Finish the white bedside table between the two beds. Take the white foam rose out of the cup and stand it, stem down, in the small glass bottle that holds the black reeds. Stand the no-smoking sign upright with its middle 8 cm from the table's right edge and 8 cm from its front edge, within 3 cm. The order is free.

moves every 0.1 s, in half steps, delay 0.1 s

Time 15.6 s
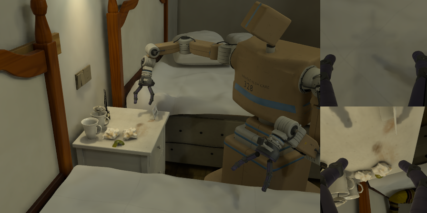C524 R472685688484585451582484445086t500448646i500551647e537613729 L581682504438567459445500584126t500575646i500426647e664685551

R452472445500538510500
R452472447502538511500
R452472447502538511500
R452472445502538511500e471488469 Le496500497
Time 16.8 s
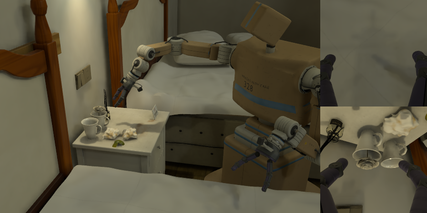C524 R438671659441580487519498402087t500448646i500551647e520608706 L581682504438567459445500584126t500575646i500426647e665685551

R445492489503532509500
R458494497503524507500
R472496499503516505500
hold
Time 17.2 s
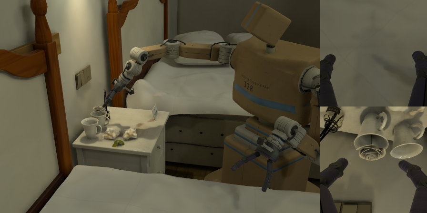C524 R427671657436577500499500400087t500448646i500551647e515608690 L581682504438567459445500584126t500575646i500426647e665685551

R498496500
R502496500500500502500
hold
hold
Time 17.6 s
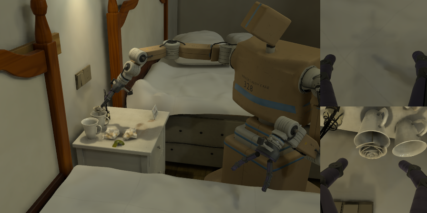C524 R425671657435576502497500400087t500448646i500551647e514609687 L581682504438567459445500584126t500575646i500426647e665685551

hold
hold
R504496501
R506496501
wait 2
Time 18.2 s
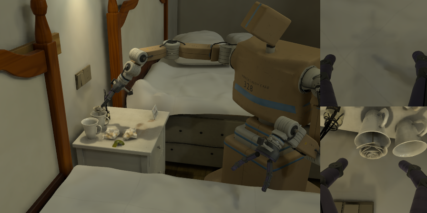C524 R426671657435576502497500400087t500448646i500551647e514609688 L581682504438567460445500584126t500575646i500426647e665685551

hold
R492506501
R479520503
R471532503
R467536505
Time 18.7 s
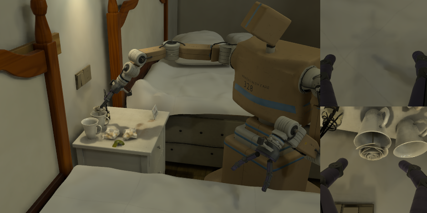C524 R423673657436576502497500400087t500448646i500551647e514610686 L581682504438567460445500584126t500575646i500426647e665685551

R471530503
R479520503
R490508500
hold
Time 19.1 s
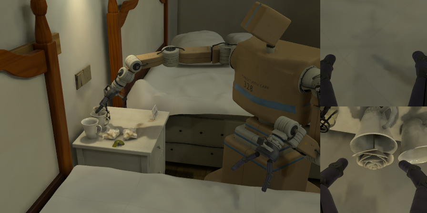C524 R417680658436577502497500400087t500448646i500551647e513615675 L581682504438567460445500584126t500575646i500426647e665685551

hold
hold
hold
R506496501
hold
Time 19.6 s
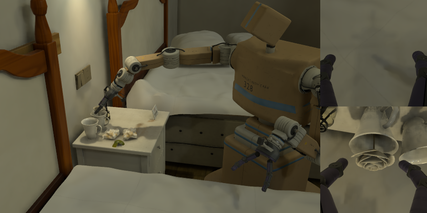C524 R416681658435576502497500400087t500448646i500551647e513616673 L581682504438567459445500584126t500575646i500426647e665685551

hold
R506494499t500509500i500495499
Rt500515500i500489499
Ri500489500
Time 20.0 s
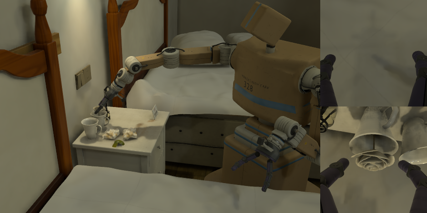C524 R416681658435576502497500400079t500453646i500549647e513616673 L581682504438567460445500584126t500575646i500426647e665685551

Rt500506500i500487500
Rt500503500i500495500
Rt500503500i500495500
Rt500502500
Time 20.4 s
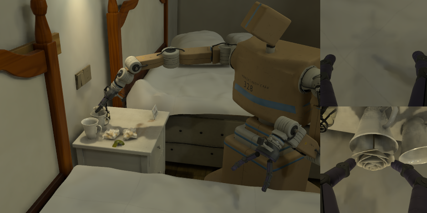C524 R416680658435576502497500400059t500462646i500538646e513616673 L581682504438567460445500584126t500575646i500426647e665685551

hold
R506492501t500502500i500496500
R506478501
R506458501
R506434501
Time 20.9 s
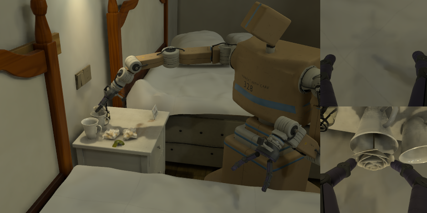C524 R416679658435576502497500400057t500463646i500537647e513615674 L581682504438567460445500584126t500575646i500426647e665685551

R506414501t500503500
R510398504i500496500
R513400508500504500500
R519430517501514504500
